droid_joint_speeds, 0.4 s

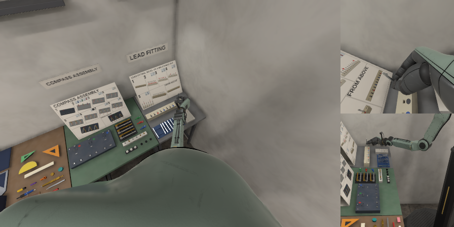R joints -8 13 72 -20 -17 102, 784 116 897, 69 61 -39, 64 -77 -9, 0, tips 19 47 149, 22 67 151, 8 53 80, -14 50 71. Torso joints 721. Base. Head 14 56. Camera 99 17 1689, 54 14 -83, 25 -97 0

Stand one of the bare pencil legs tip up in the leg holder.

[-0.02, 0.00, 0.01, -0.04, -0.02, 0.04, 1.00, 0.002, 0.004, -0.001, 0.000, -0.003, -0.001, 0.000, 0.000, 0.000, 0.000, 0.000, 0.003, 0.000, 0.000, 0.000, 0.000, 0.00, 0.00]
